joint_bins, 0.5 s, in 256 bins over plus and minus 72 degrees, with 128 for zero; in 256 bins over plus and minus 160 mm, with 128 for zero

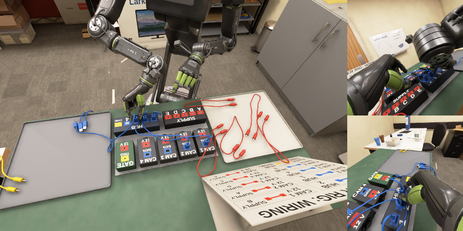R joints 54 9 -86 86 2 -94 149, 554 -1 76, 56 28 -78, 50 -87 4, 3, tips 16 34 125, 16 59 125, 6 45 62, -10 43 56, -22 42 51. L joints -20 10 -18 132 -26 -32 40, 423 118 152, 69 -22 -69, -72 -10 -69, 12, tips 15 -27 124, 15 -66 125, 6 -43 74, -10 -41 66, -21 -39 59. Torso joints 432. Base. Camera 855 233 625, -55 -14 -82, -32 95 5

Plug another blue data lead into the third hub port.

128 128 128 128 128 128 128 0 128 131 127 129 124 126 128 128 128 128 128 128 128 128 128 128 128 128 128 128 128 128 33 128 128 128 128 128 128 128 128 128 128 128 128 128 128 128 128 128 128 128
